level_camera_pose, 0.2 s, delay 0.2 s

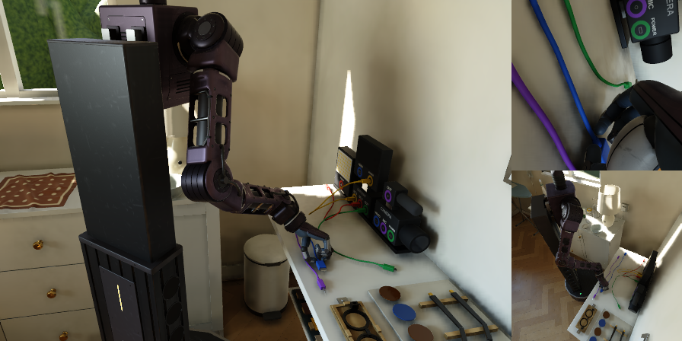R 178 592 763, 13 86 -50, 99 -6 15, 4, tips 13 27 90, 15 52 91, 5 37 62, -8 34 55, -18 33 50. Base. Camera 592, 0 39 92, 100 -1 0
R544648441513586450599494515004t500500500i500500500m500500500r500500500l500500500 B500500500

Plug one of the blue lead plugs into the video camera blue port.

R545648441513586450599494515000t501505501i501493501
